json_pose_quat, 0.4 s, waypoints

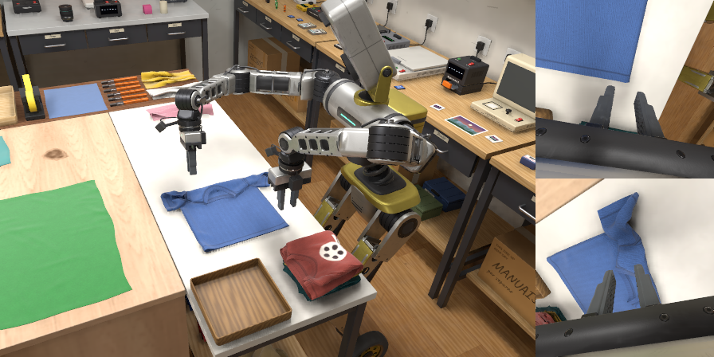R 551 -153 959, 10 31 -95, -14 -94 -32, 27. L 354 91 945, 0 0 -100, -100 2 0, 29. Base. Camera 905 961 1767, -39 -71 -58, -89 45 5
{"right": {"position": [0.551, -0.153, 0.959], "rotation": [0.161, -0.983, 0.077, -0.036], "gripper": 0.027}, "left": {"position": [0.354, 0.091, 0.945], "rotation": [0.001, -0.700, 0.714, 0.001], "gripper": 0.029}, "base": [0.000, 0.000, 0.000]}

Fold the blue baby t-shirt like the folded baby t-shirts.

{"right": {"position": [0.522, -0.115, 0.955], "rotation": [0.036, -0.993, 0.108, 0.005], "gripper": 0.030}, "left": {"rotation": [0.001, -0.701, 0.713, 0.001]}}
